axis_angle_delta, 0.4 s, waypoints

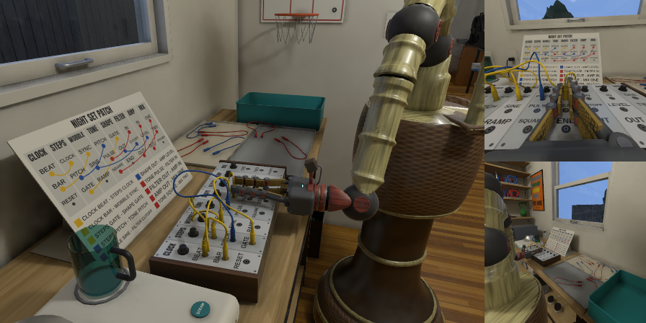R 641 324 929, 95 -31 1, -31 -95 3, 8. Base. Camera 687 1012 1318, -7 -90 -42, -100 8 0

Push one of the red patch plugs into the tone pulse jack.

position: -0.2 -0.1 -0.2; rotation: 0.20 0.92 0.34 0.5; gripper: 2.3
base: 0.0 0.0 0.0
